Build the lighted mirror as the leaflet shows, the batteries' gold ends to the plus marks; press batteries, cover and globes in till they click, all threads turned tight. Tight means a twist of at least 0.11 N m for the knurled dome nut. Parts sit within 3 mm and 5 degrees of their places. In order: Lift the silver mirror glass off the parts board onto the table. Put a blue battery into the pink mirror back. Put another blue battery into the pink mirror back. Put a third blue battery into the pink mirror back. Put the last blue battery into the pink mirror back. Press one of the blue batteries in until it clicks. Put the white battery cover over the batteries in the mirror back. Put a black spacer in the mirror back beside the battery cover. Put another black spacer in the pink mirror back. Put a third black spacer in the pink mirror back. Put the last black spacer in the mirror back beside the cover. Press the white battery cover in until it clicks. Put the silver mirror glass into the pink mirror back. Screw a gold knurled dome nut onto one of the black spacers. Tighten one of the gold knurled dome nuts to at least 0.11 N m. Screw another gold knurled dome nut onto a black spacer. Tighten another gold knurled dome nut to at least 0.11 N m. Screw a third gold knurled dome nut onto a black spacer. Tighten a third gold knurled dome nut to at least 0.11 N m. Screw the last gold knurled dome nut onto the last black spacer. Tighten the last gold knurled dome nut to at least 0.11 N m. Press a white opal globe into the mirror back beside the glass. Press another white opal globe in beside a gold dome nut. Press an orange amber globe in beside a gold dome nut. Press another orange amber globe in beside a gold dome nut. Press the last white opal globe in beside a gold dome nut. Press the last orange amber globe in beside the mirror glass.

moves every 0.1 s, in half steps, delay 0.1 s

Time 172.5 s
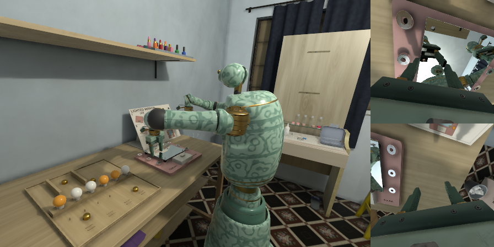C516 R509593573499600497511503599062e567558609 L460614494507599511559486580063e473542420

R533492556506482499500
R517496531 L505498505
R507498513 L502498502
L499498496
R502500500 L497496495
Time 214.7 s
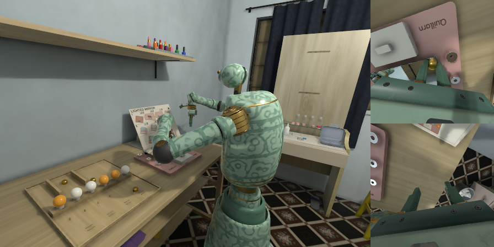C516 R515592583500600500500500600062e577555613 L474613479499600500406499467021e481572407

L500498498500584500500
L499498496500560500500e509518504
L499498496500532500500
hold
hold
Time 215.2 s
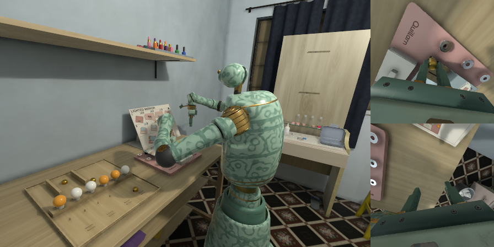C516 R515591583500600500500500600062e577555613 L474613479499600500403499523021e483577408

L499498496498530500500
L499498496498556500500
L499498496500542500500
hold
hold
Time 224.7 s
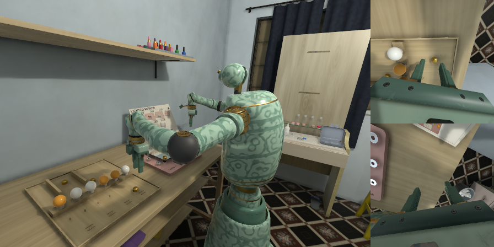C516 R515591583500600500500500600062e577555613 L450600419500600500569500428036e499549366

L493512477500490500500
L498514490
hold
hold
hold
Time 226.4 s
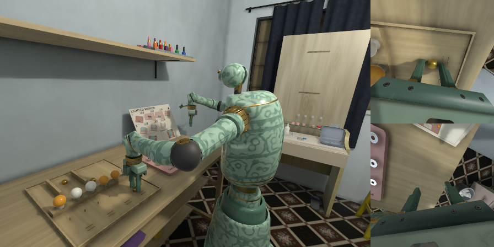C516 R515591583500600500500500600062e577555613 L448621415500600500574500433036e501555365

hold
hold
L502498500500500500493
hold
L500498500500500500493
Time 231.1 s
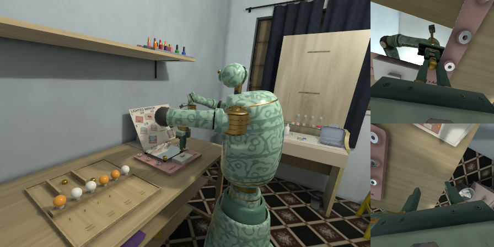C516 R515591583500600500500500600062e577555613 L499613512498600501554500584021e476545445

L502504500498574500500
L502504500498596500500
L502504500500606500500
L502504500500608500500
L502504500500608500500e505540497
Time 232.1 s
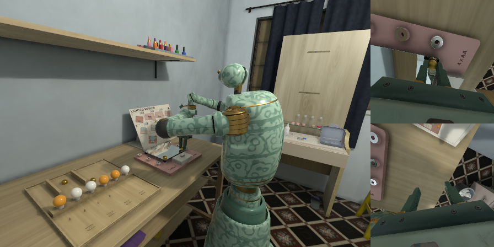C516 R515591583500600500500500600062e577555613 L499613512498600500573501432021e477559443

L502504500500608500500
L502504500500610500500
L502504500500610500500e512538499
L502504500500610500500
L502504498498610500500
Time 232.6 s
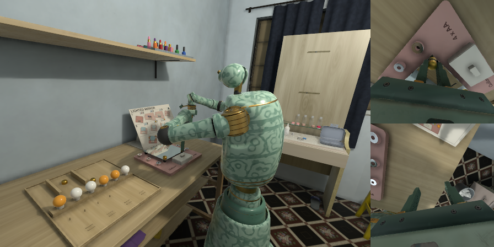C516 R515591583500600500500500600062e577555613 L499613512498600501484500401021e480567443

L502504498498610500500e517536502
L502504498498608500500
L502504498500608500500
L502504498500610500500e519536502
L502504498498608500500
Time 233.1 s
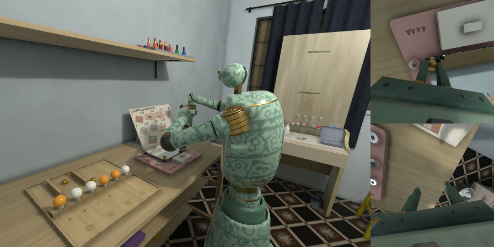C516 R515591583500600500500500600062e577555613 L499613512498600501409499459021e483575443

L502504498498608500500e509518502
L502504498500610500500e502504500
L502504498500608500500
L502504498498608500500
L502504498498610500500
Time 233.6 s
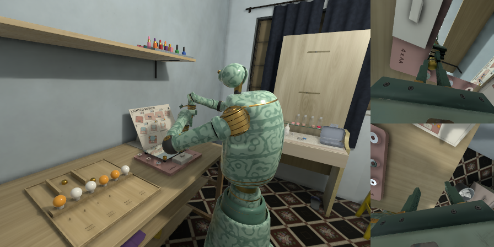C516 R515591583500600500500500600062e577555613 L499613512498600501411498545021e486579444

L502504498498604500500e522532505
L502504498498586500500e526536507
L502504498500564500500
L502504498500536500500
hold
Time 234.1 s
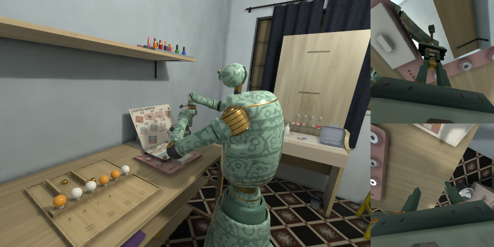C516 R515591583500600500500500600062e577555613 L499613512498600501475499597021e491587446

hold
hold
L500502498500478498510
L502500498500452498509
L502500498500420500500
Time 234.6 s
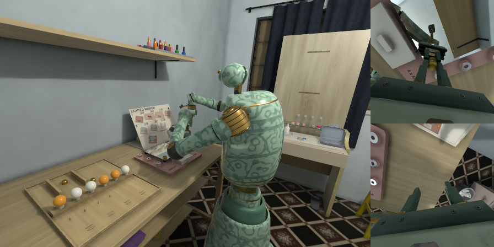C516 R515592583500600500500500600062e577555613 L499613512499600500467499594031e492587446

L500498500500398500500
L500498500502390500500e465450489
L500498500502388500500
L500498500502388500500
L502498500500386500500
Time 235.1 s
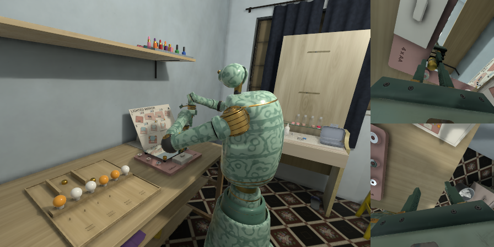C516 R515591583500600500500500600062e577555613 L499613512498600500408498539030e484577444

L502498500500388500500e485470497
L500498500502386500500
L500500500502388500500
L500498500500388500500
L502498500500388500500e492472500
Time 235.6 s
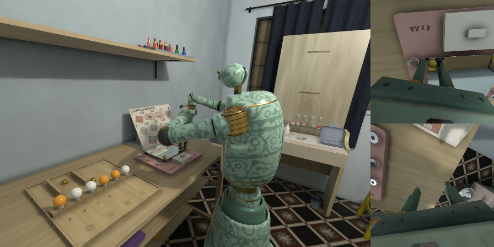C516 R515591583500600500500500600062e577555613 L499613512498600500426499432030e480568443

L502498498502386500500
L500500498502386500500
L500500500500386500500
L502498500500388500500
L502498500502386500500e494472501
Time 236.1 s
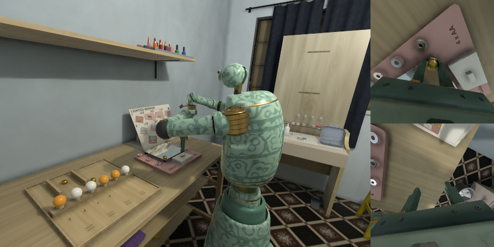C516 R515591583500600500500500600062e577555613 L499613512498600500522500402030e478560443

L500498500502388500500e498486498
L500498500502386498500
L502498500500388498500
L502500500500386500500
L502500500500386500500e497472505
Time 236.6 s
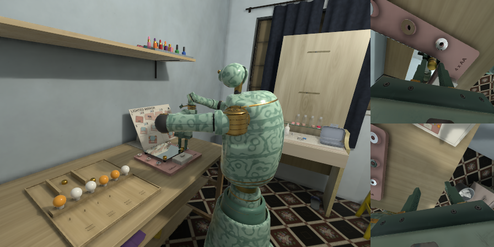C516 R515591583500600500500500600062e577555613 L499613512498600500595502470030e477552444

L500498498502388500500
L500498498502386500500
L500498500500388500500
L502498500500388498500
L502498500502390500493e501474504
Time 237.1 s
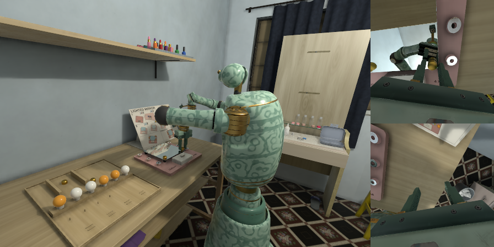C516 R515591583500600500500500600062e577555613 L499613512498600500581502558030e476544445

L502498500502410500500
L502500500500438500493
L502498500500488500493
L502498500500536500500
L502498500500578500500
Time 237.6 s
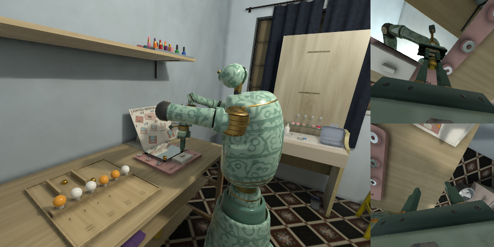C516 R515591583500600500500500600062e577555613 L499613512498600500533500594021e477539446

L502498500500602500493
L502498500500610500500
L502498500498614500500
L502498500498614500500e501538496
L502498500500612500500
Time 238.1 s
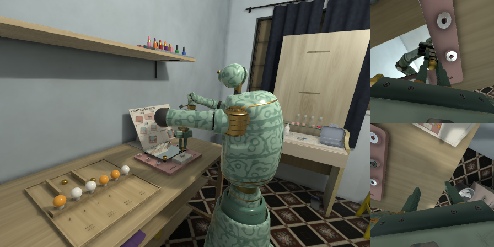C516 R515591583500600500500500600062e577555613 L499613512498600500596501528021e476546445

L502498500500612500500
L502498500500612500500
L502498500500614500500
L502498500500614500500e506536499
L502498500500614500500
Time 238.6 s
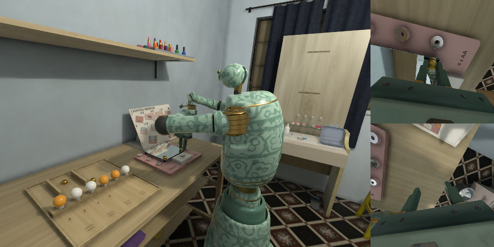C516 R515592583500600500500500600062e577555613 L499613512499600500573501432021e477554443

L502498500500614500500
L502498500500614500500
L502498500498614502500e511534502
L502498500498614502500
L502498500500612500500
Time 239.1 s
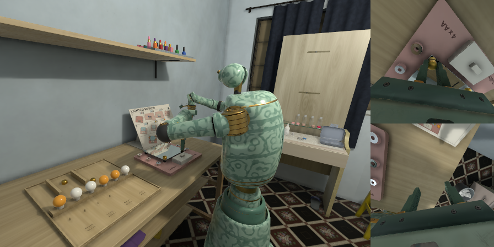C516 R515592583500600500500500600062e577555613 L499613512498600500487500401021e479563443

L502498500500612500500
L502498500498614500500e513534501
L502498500498612500500
L502498500500614500500
L502498500500614500500e517534502
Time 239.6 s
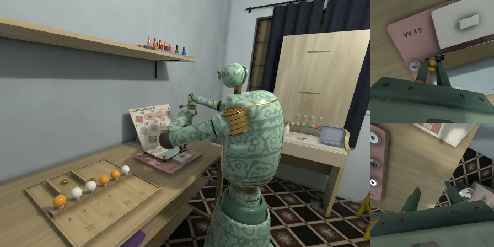C516 R515592583500600500500500600062e577555613 L499613512498600500405499470021e482572443

L502498500500614500500
L502498500500612500500
L500498500500612500500e520534506
L500498500500614500500
L500498500500610500500
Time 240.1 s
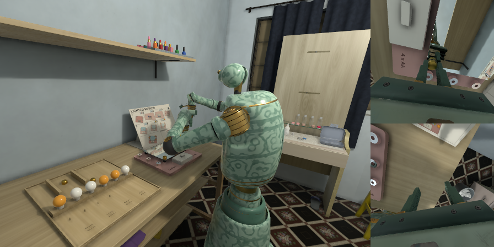C516 R515592583500600500500500600062e577555613 L499613512499600500426499567021e486581444

L500498500500588500500e522528507
L500498500500564500500
L500498500500536502500
hold
hold
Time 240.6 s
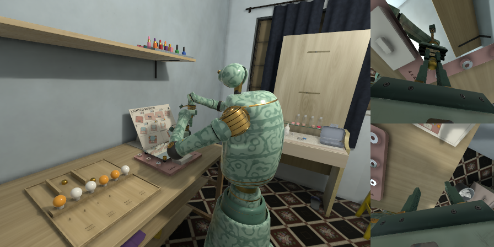C516 R515591583500600500500500600062e577555613 L499613512498600500478500598021e491587446

hold
L500500500502476500510
L500500500502450500509
L500500498500422500500
L500498498500400500500
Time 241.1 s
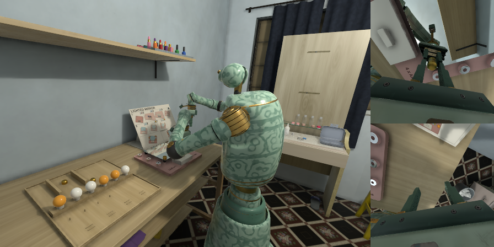C516 R515592583500600500500500600062e577555613 L499613512499600500456499590030e491587446

L502498500502388502500e467452489
L502498500502386502500
L500498500502386500500
L502500500502388498500
L502500500502386500500
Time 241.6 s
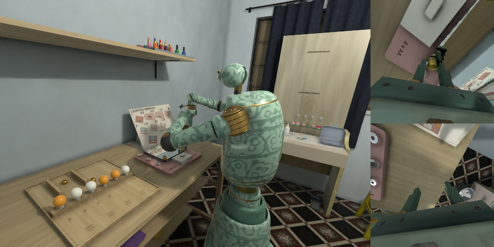C516 R515591583500600500500500600062e577555613 L499613512498600500400498509030e483575444

L502498500500386500500e487470499
L500496500500386500500
L500498500502388500500
L500500500502388500500
L502498498502386500500e490472500
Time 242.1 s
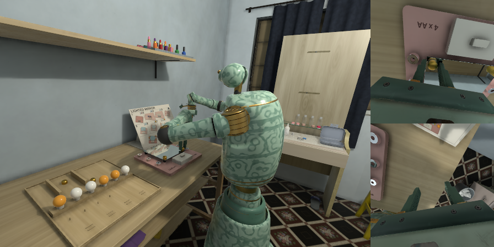C516 R515592583500600500500500600062e577555613 L499613512498600500442499418030e480566443

L502498500500386500500
L502498500500388498500
L500498500502388500500
L500498498502388500500e496472501
L502498500500388500500e498484500
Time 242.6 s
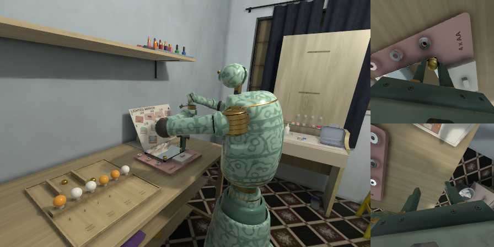C516 R515591583500600500500500600062e577555613 L499613512498600501541501409030e477558443

L502500500500386498500
L502500500500388500500
L500498500500388500500
L502498500502386500500e497472503
L500498500502386500500
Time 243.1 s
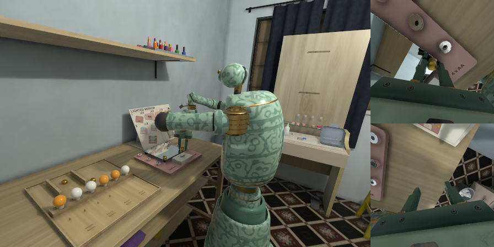C516 R515591583500600500500500600062e577555613 L499613512498600500599502489030e476551444

L500498498502386500500
L500498500500388500500
L502498500500388498500
L502498500502390500493e504474507
L502498500502410500500
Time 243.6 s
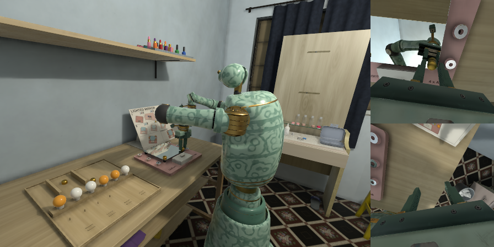C516 R515591583500600500500500600062e577555613 L499613512498600500559501580030e476542446

L502500500502438500493
L502500500500488500500
L502500500500536500500
L502500500500576500500
L502500500500602500493
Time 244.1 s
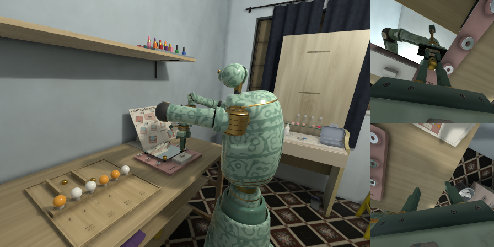C516 R515592583500600500500500600062e577555613 L499613512498600500545501590022e477539446

L502500500500614500500
L502500500498614500500e499538494
L502500500498616500500
L502500500498614500500
L502500500500614500500
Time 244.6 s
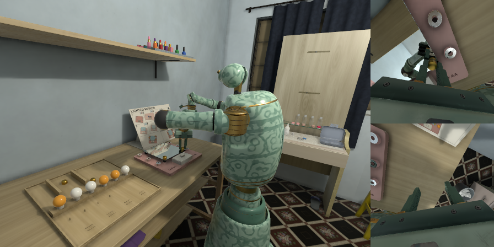C516 R515592583500600500500500600062e577555613 L499613512498600500598502519021e476548444

L500500500500612500500
L500500500500614500500e505538497
L500500500500616500500
L500500500500614500500
L500500500500612500500
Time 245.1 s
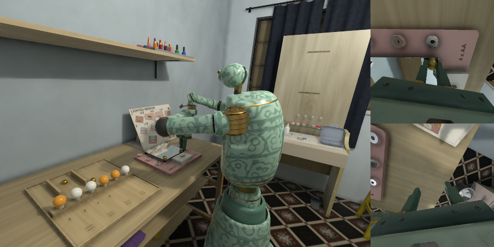C516 R515591583500600500500500600062e577555613 L499613512499600500557501418021e477557443

L500500500500612502500e508536500
L500500500500612502500
L500500500500616500500
L500500500500616500500e513534501
L500498500500614500500
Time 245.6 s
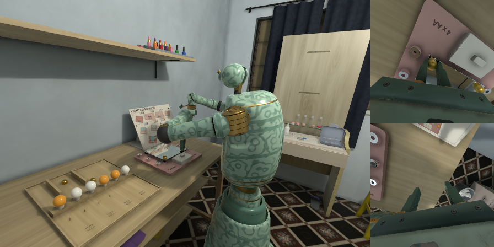C516 R515591583500600500500500600062e577555613 L499613512499600500458500409021e479565443

L500498500500614502500
L500498500500612502500e515536503
L500498500500612500500
L500498500500612500500
L500498500500614500500e518534506
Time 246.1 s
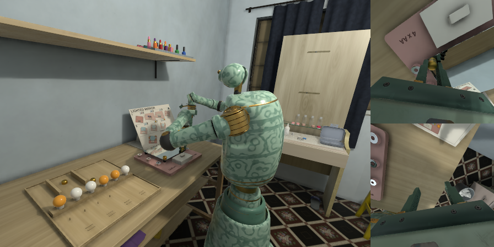C516 R515591583500600500500500600062e577555613 L499613512499600500400499490021e483574443

L500498500500614500500
L500498500500612500500
L500498500500614502500
L500498500500610502500e525534509
L500498500500592500500
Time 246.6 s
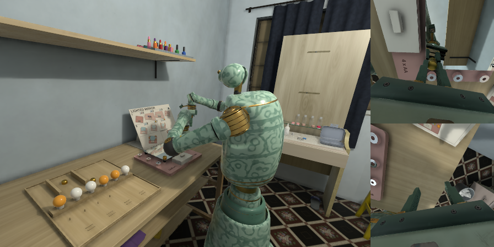C516 R515591583500600500500500600062e577555613 L499613512498600500441499581021e487582444

L500498500500566500500
L500500500500534500500
L500500502500512500500
hold
hold
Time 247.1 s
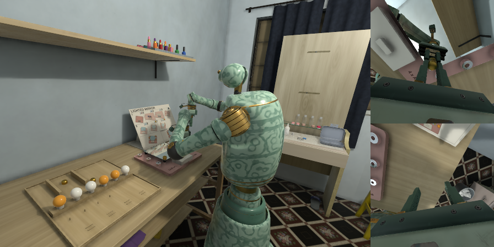C516 R515591583500600500500500600062e577555613 L499613512499600500478500598021e492588446

L500500500502476500510
L500500500502450500509
L502500500500420500500
L502498498500398500500
L502498500500388500500e464450487
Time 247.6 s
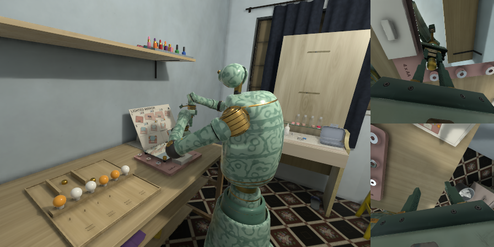C516 R515592583500600500500500600062e577555613 L499613512499600500448499585030e490585445

L502500500502388500500
L500500500502388500500
L502498500502386500500
L500498500500386500500e485466497
L502498500500388500500
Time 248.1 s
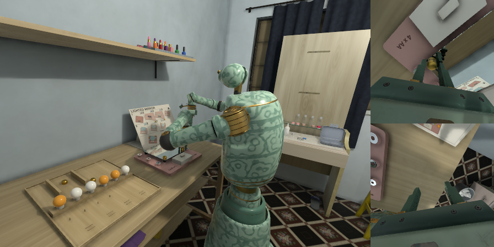C516 R515591583500600500500500600062e577555613 L499613512498600500400498498030e482574443

L502498500502386500500
L500498498502388500500e487472497
L500498498502386500500
L502498500500386500500
L502498500500386500500
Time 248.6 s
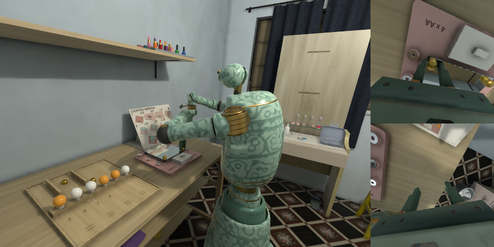C516 R515592583500600500500500600062e577555613 L499613512498600501451500413030e479566443

L502500500500386498500e494472501
L500500500502388498500
L500498500502388500500
L502498500500388500500e497478503
L502498500500388500500
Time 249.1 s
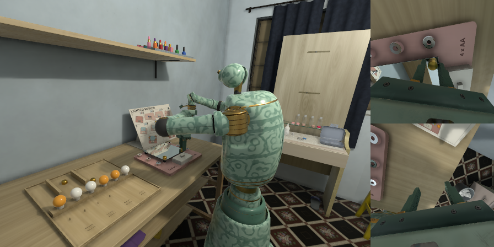C516 R515591583500600500500500600062e577555613 L499613512498600501559502419030e477557443

L502498500500386500500e497478503
L500498500502386500500
L500500500502386500500
L500498498500386500500
L502498500500386498500
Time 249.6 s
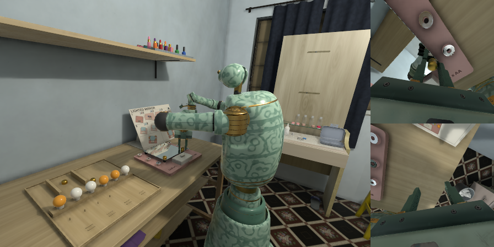C516 R515591583500600500500500600062e577555613 L499613512498600501599502511030e476550444

L502498500502388498500
L502498500502386500500e501472504
L502498500500390500493
L500500500500410500500
L500498500500440500493
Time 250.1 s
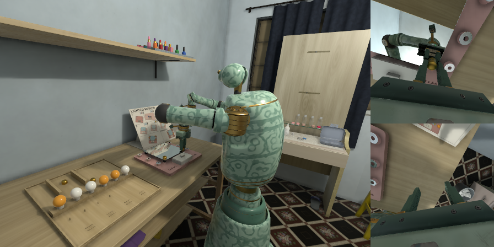C516 R515591583500600500500500600062e577555613 L499613512498600500544501590024e476541446

L502498500500488500500
L502498500500534500500
L502498500500576500500
L502498500500602500493
L502498500500612500500e498538492
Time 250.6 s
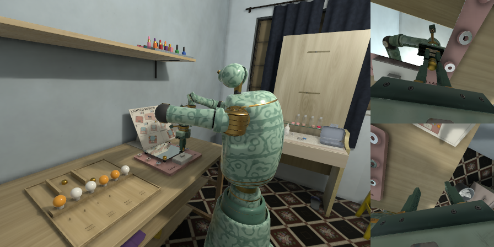C516 R515592583500600500500500600062e577555613 L499613512498600500553501585022e476541446

L502498500500614500500
L502498500500614500500
L502498500498614500500
L500498500498612500500
L500498500500612500500e503536495
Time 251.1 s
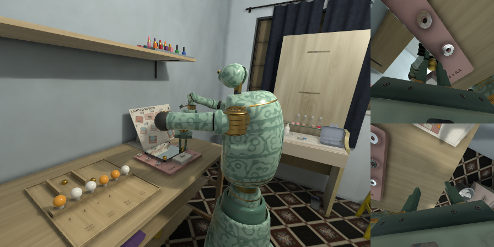C516 R515591583500600500500500600062e577555613 L499613512499600500599501487022e476550444

L500498500500612500500
L500498498500614500500
L500498500500614502500
L500498500500614502500e507536496
L498498500500612502500
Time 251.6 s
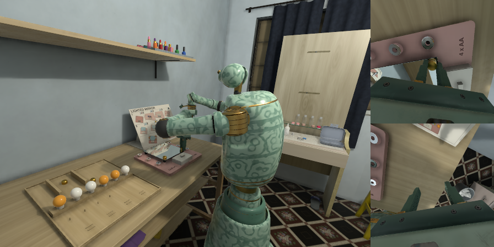C516 R515591583500600500500500600062e577555613 L499613512499600500539501408022e477558443

L498498500500614500500
L498498500500614500500
L498498500500612502500e512534499
L498498500500612502500
L498498500500614502500
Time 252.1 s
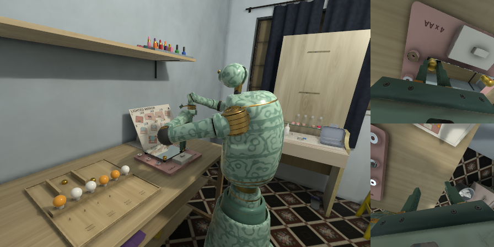C516 R515591583500600500500500600062e577555613 L499613512499600500440499420022e480567443

L498498500500612500500e513534503
L498498502500614500500
L500498502500612500500
L500498502502612502500e519534504
L500498502500614502500
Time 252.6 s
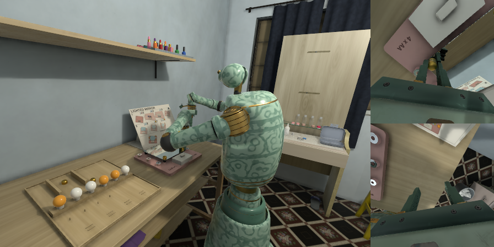C516 R515591583500600500500500600062e577555613 L499613512499600500401499511022e483575443

L500498502500616500500e522536507
L500498502500612500500
L500498502500608500500
L500498502500590500500e522528507
L502498500500566500500
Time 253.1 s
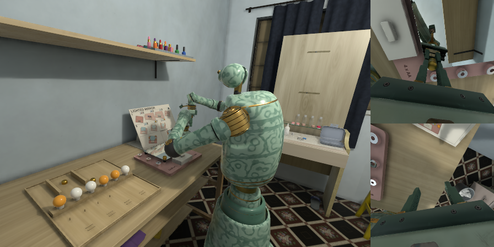C516 R515591583500600500500500600062e577555613 L499613512498600500456500590022e488584445

L502498500502536500500
L502498502502512500500
hold
hold
L502498500500478500510
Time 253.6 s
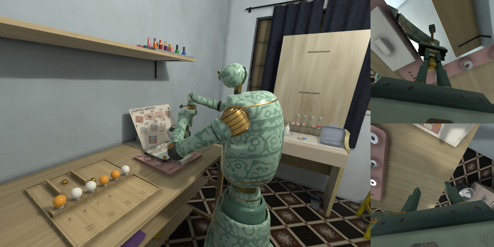C516 R515591583500600500500500600062e577555613 L499613512499600500478500598022e492588446

L500498500500452500508
L500500500500424500500
L502500498502402500500
L502498498502392500500e466454487
L500498500502388500500
